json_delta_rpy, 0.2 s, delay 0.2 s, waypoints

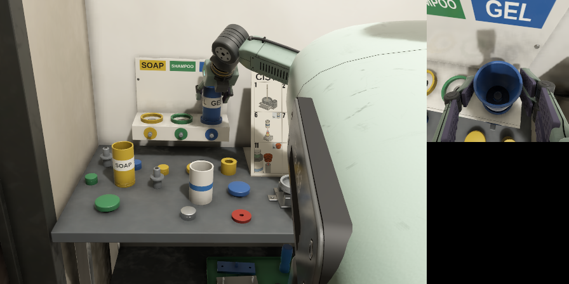R 894 359 196, 66 25 -71, 36 -93 0, 65. Camera -146 216 518, 90 11 -41, 14 -99 4

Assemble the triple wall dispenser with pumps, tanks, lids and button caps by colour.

{"arm": {"position": {"x": -17.5, "y": -7.4, "z": 18.5}, "rotation": {"roll": -0.2, "pitch": 0.5, "yaw": 0.0}}}
